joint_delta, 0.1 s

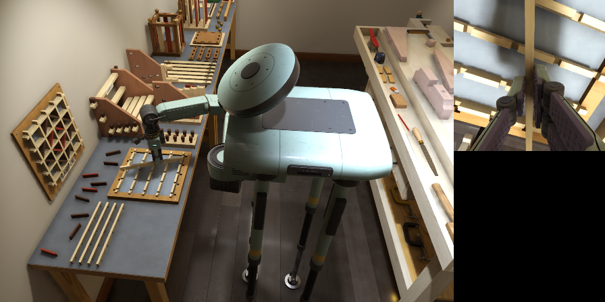R joints 95 100 -81 121 -77 92 8, 564 -219 79, 0 1 -100, 33 -94 -1, 9. Torso joints 615. Base. Camera 128 834 1133, 8 -73 -68, -99 -11 -1

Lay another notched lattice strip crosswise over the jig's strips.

R534503486442488500531492 B500500500
